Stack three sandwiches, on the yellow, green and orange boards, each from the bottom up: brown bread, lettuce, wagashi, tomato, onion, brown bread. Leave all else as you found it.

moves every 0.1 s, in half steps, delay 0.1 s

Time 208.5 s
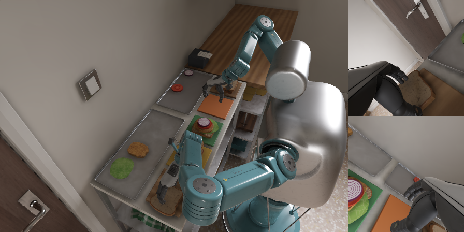C546 R544691467502600494420505560067t515506624i521588625m504588625e602627516 L488708350491599487556516581070t515496624i521411626m504410625e514638310

hold
hold
R510498526500506500500 L494498492510498493500t500494500i500504500m500506500
R524494553499514498500e549508523 L489494481522498487500t500488500i500510500m500511500
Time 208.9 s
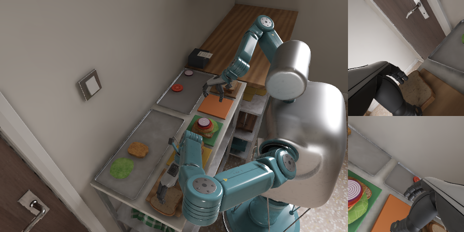C546 R544691467502600494421505561067t515506625i521588625m504588625e603627516 L488708350491599487556516581070t515496624i521411626m504411625e515639308

R534492575497524499500e571514532 L484490472528498484500t500488500i500511500m500512500
R539490585496530497500e578522531 L483490466527498482500t500489500i500511500m500512500
R540490592496534497500e578528528 L478492460525496483500t500490500i500512500m500512500e546552435
R539490588496538497500e573526522 L476492456525496483500t500491500i500506500m500505500e540558440
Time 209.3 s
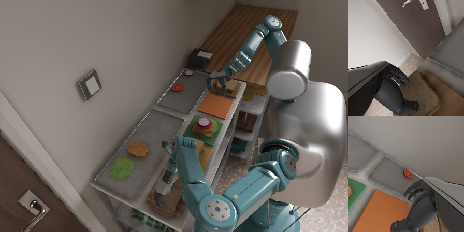C546 R551689483502600492433507574067t515506625i521588625m504588625e619631523 L485706344504600506555493583043t515482624i521424626m504425625e524647294

R536490583496538497500 L477496453525496483500t500498500i500506500m500505500e541552451
R535492581496538495500 L479500457525496483500t500497500m500502500
R536492583496538495500 L481508465525496483500t500498499i500505499
R537492584496538497500 L484514472528498484500t501489498i500508498m500504499
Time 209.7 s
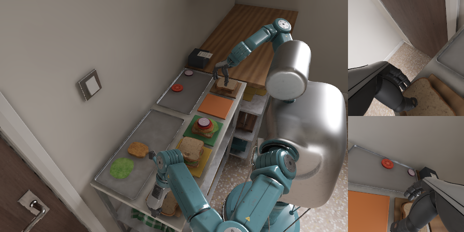C546 R558687498501599488452511587067t515506624i521588625m504588625e629636526 L481705337514596523551473582031t515477624i521431626m504431625e530654287

R539490590496538497500 L488522479528498484500t500499500i500501500m500501500
R541488593496536497500 L490522485524496486500i500497501m500499500
R539490588498530496500 L494514492515498490500i500496501
R533492573498522496500 L498506496m500499500
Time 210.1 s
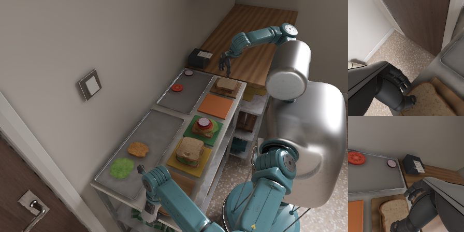C546 R567685519499599484481516597067t515506624i521588625m504588625e642645527 L479709333525587543544451575026t515474624i521433626m504432625e534659283

R519496544499512498500 L500502500500500500500
L500500500
R501500502
hold
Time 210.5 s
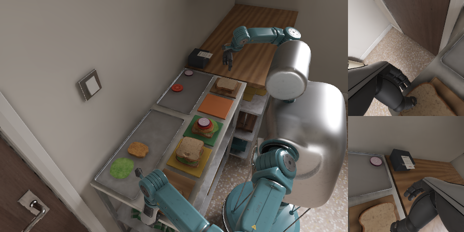C546 R570684527499599483488517598067t515506624i521588625m504588625e644647527 L479709332525586543544450574028t515475624i521432626m504432625e534659283

hold
L505510506498500501500
L508520512
L507520510498502501500
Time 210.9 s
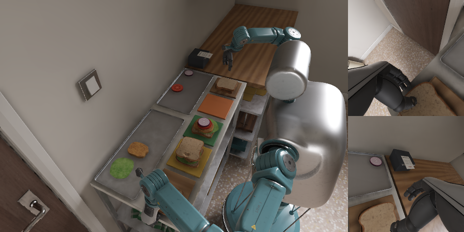C546 R571684527499599483488516598067t515506624i521588625m504588625e644647527 L480711334525587543544451575028t515475624i521432626m504432625e534659284

L502512504
L500506500
hold
hold
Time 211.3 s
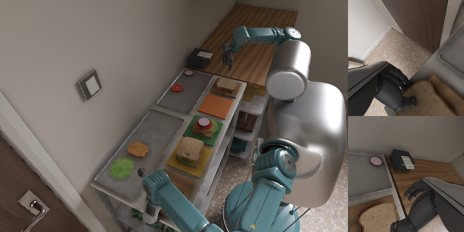C546 R571684527499599483488516598067t515506624i521588625m504588625e644647527 L480713334525587542545451575028t515475624i521432626m504432625e534659284

hold
L501500502508500494500t500494500i500506500m500505500
L502502504519500489500t500489500i500511500m500511500
L501504502526500485500t500497500i500503500m500501500
L501504502530500483500t500493498i500505498m500502499
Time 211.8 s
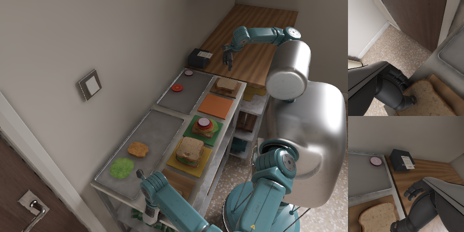C546 R571684527499599483488516598067t515506624i521588625m504588625e644647527 L480713335530582549542442570015t515469625i521439626m504438626e535660283

L501504502525500483500t501489496i499508497m500504498
L502504504521500488500t501488497
L502500504507500496500m500503500
L504496503496500502500
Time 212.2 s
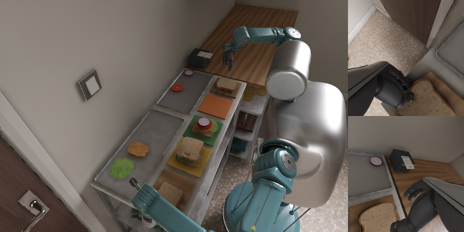C546 R571684527499599483488516598067t515506625i521588625m504588625e644647527 L481713336537569562536428559005t516462623i521444624m504442624e535660283

L503492505493500504500
L503492505
L503486505t500497500i500502500
L503478505t500498500
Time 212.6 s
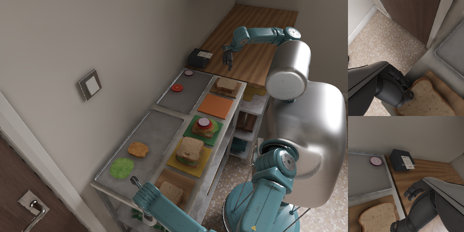C546 R571684527499599483488516598067t515506624i521588625m504588625e644647527 L481712336536572559537431562004t516461623i521444624m504441624e535660283

L505464511t500496499i500503499
L511454517t501494498i500505499m500502500
L517444525t501493498m500503500
L520438532i500505499
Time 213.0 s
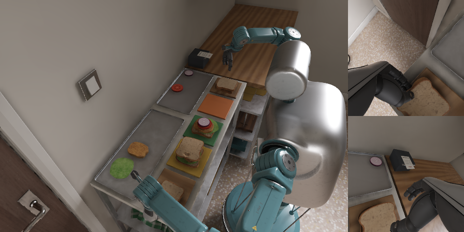C546 R571684527499599483488516598067t515506624i521588625m504588625e644647527 L483704339536572559537431562003t515461623i521444625m504442625e534658283

L518432533t501493498i500505498
L518428533t501493498i500506498m500502499
L516430528m500502499
L513440522
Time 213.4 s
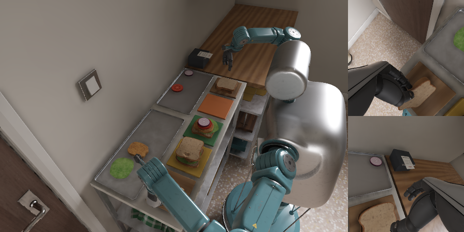C546 R571684527499599483488516598067t515506624i521588625m504588625e644647527 L487689346535572559537431562002t516461623i521445625m504443625e532654286

L508464512t501492497m500502499
hold
L500500500t500493498
hold
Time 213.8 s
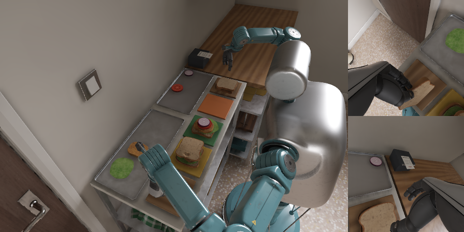C546 R571684527499599483488516598067t515506624i521588625m504588625e644647527 L488683348536572559537431562001t516461623i521445625m504443624e531652287

hold
L500500500t501493498
Lt501494498i499504499
Lt501495498m500501500
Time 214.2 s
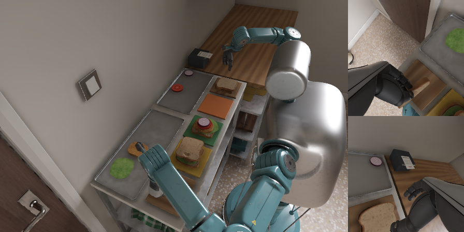C546 R571684527499599483488516598067t515506624i521588625m504588625e644647527 L488683348536572559537431562001t515461624i521445625m504443624e531652287

Li499503499
Lt501496499
Li500503499
Lt500496499
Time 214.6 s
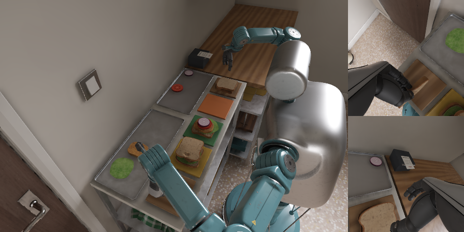C546 R571684527499599483488516598067t515506625i521588625m504588625e644647527 L488683348536572559537431562002t515461624i521445625m504443625e531652287

Lt500496499
Lt500497499i500502499
Lt500498499
Lt500498500
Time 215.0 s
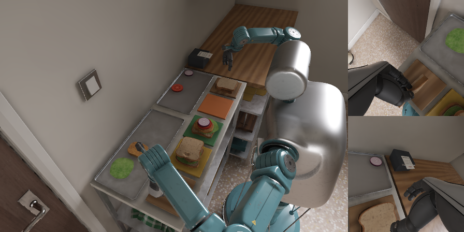C546 R571684527499599483488516598067t515506624i521588625m504588625e644647527 L488683348536572559537431562002t515462624i521445625m504444625e531652287

Lt500498500i500501500
Lt500496499i500502499
hold
Lt500497499i500502499
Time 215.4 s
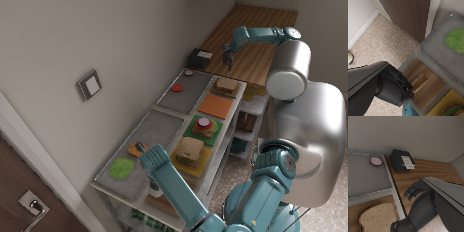C546 R571684527499599483488516598067t515506624i521588625m504588625e644647527 L488683348536572559537431562002t515462624i521445625m504444625e531652287

Lt500498499i500502500
hold
Lt500499500i500502500
Li500501500m500500501
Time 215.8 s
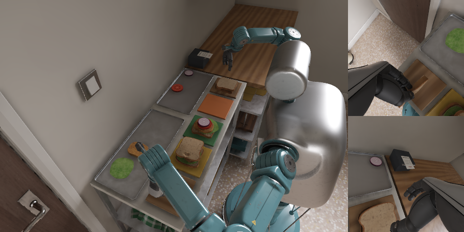C546 R571684527499599483488516598067t515506625i521588625m504588625e644647527 L488683348536572559537431562003t515462624i521445625m504444625e531652287

hold
hold
hold
hold
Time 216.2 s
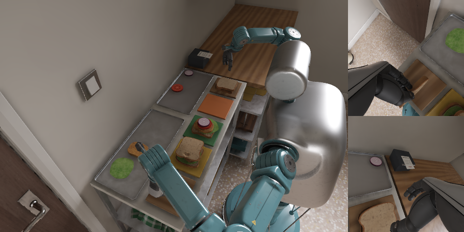C546 R571684527499599483488516598067t515506624i521588625m504588625e644647527 L488683348536572559537431562004t515463625i521445626m504443626e531652287

hold
hold
hold
hold
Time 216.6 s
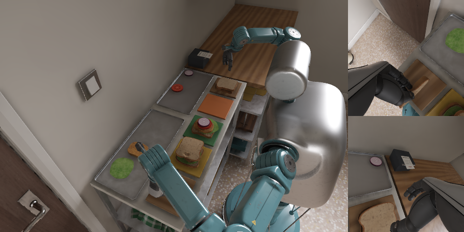C546 R571684527499599483488516598067t515506624i521588625m504588625e644647527 L488683348536572559537431562004t515463625i521445626m504443626e531652287

hold
hold
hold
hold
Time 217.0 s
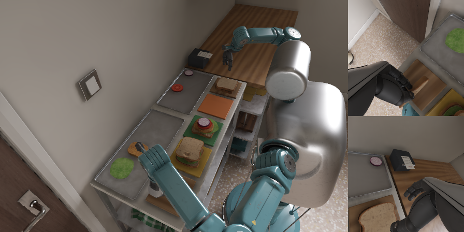C546 R571684527499599483488516598067t515506624i521588625m504588625e644647527 L488683348536572559537431562004t515463625i521445626m504443626e531652287

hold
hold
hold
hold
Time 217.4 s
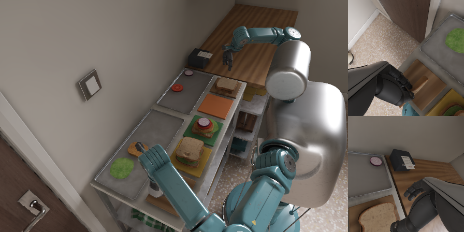C546 R571684527499599483488516598067t515506624i521588625m504588625e644647527 L488683348536572559537431562004t515463625i521445626m504443626e531652287

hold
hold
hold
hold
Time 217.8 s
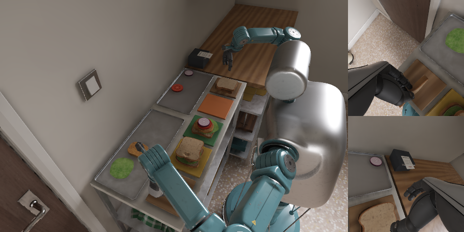C546 R571684527499599483488516598067t515506625i521588625m504588625e644647527 L488683348536572559537431562004t515463625i521445626m504443626e531652287

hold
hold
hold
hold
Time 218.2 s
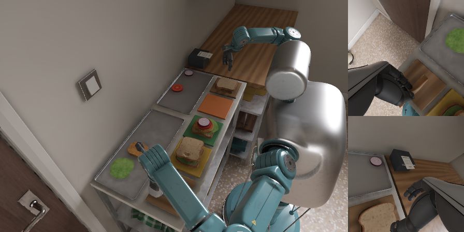C546 R571684527499599483488516598067t515506625i521588625m504588625e644647527 L488683348536572559537431562004t515463625i521445626m504443626e531652287

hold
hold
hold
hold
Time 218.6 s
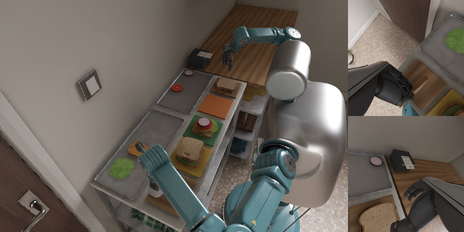C546 R571684527499599483488516598067t515506625i521588625m504588625e644647527 L488683348536572559537431562004t515463625i521445626m504443626e531652287

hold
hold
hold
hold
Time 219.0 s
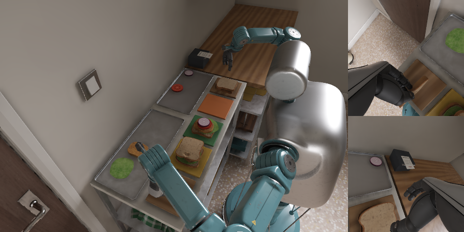C546 R571684527499599483488516598067t515506625i521588625m504588625e644647527 L488683348536572559537431562004t515463625i521445626m504443626e531652287

R496512482510512497500t500499500i500501500m500501500e482480500 L510488520
R492522466519524497500e460464500 L520478541e493474512
R491524462525530497500m500501500 L528468562498498501500
R492524466524530495500 L533460573
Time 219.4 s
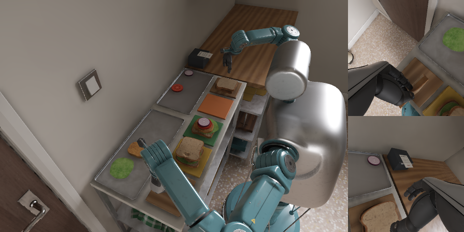C546 R569687523499600492499508600069t515505625i521589625m504589625e637642527 L491680354536572559537431562004t515463625i521445626m504443626e529648289

R493524468524530495500 L540456583498498501500
R491524469524530495500 L542456586498498501500
R493532468521528497500e415468481 L545468592498498501500
R494538470516522497500e422470478 L545480596498498501500
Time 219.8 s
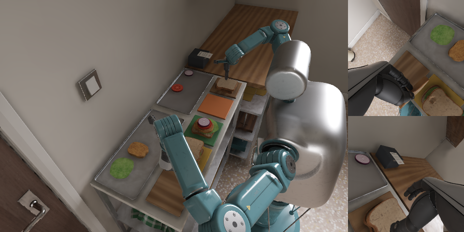C546 R568692517503599510520489597069t515505625i521589625m504589625e620635525 L499672371534574558537433564004t515463625i521445626m504443626e523638298

R496524482510514497500 L546490598496498502500
R499508494 L547496597496498502500e477446571
L547500597498498501500e481448576
R500500500 L547498597498498501500e485450583
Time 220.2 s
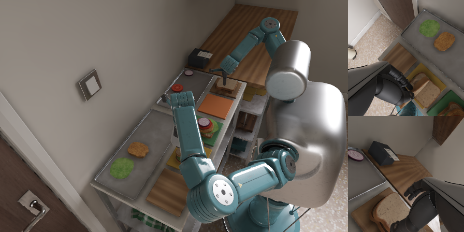C546 R567697514505599516528483594069t515505624i521589625m504589625e613633523 L509670391532576557537435567004t515463625i521445626m504443626e518626313

L547500597498496501500
L546500598496496502500
L546500598
L547500597499498503500
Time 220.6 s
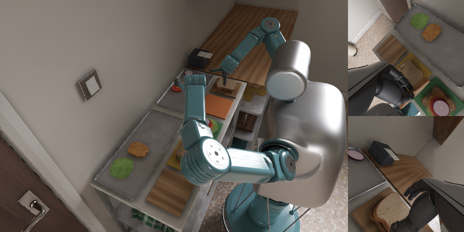C546 R567696514505599516528483595069t515505625i521589625m504589625e613633523 L519670412530578555536437569004t515463625i521445626m504443626e516618334

L547500597499498503500e512470603
L546500595498498501500e520472606
L544504590498498501500
L539512581
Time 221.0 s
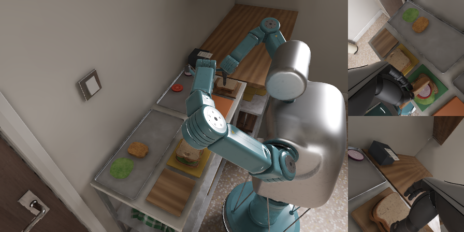C546 R567696514505599516528483595069t515505625i521589625m504589625e613632523 L528670432528579554536439571004t515463625i521445626m504443626e519613355

L528526558
L514540533500500500500
L504550507
L496552493
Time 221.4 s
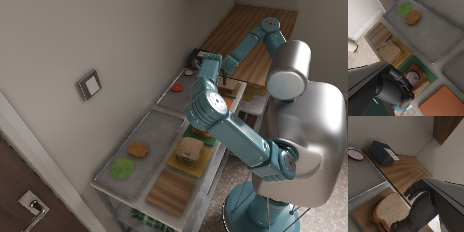C546 R567696514505599516528483595069t515505625i521589625m504589625e613633523 L533677442527580554536440572004t515463625i521445626m504443626e519615365

L487546473
L477540458
L473538449498500501500
L475540450496500502500e487508464
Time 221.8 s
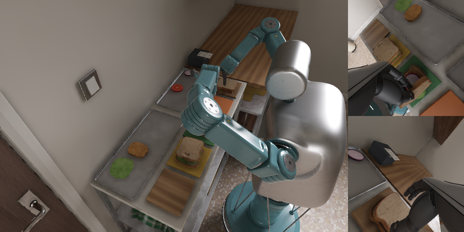C546 R567696514505599516528483595069t515505624i521589625m504589625e613633523 L530686436527580554536440571004t515463625i521445626m504443626e515618359

L479548457493500504500
L483552466489500505500
L489550477489500505500
L493540486489500505500
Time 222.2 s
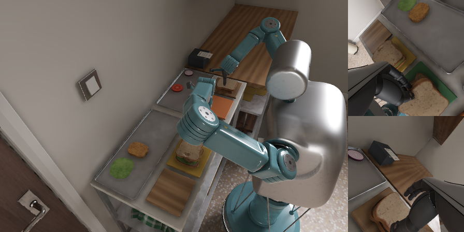C546 R567696514505599516528483595069t515505624i521589625m504589625e613632523 L526696428525583549537445574004t515463625i521445626m504443626e513621356

L496522493
L498508496
hold
L500500500
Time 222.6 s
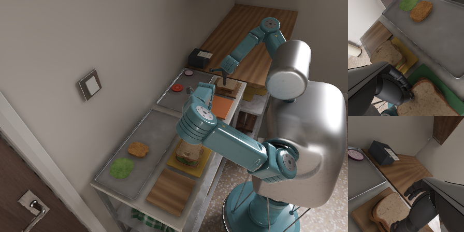C546 R567696514505599516528483595069t515505625i521589625m504589625e613632523 L525701426524585546538448576004t515463625i521445626m504443626e513622358

hold
R501516502 L500498500499500503500t501500500i500500499
R500546504 L500498500497500504500t500505500i500495500m500495500
R502558508 L499498498495500503500t500511500i500488500m500489500
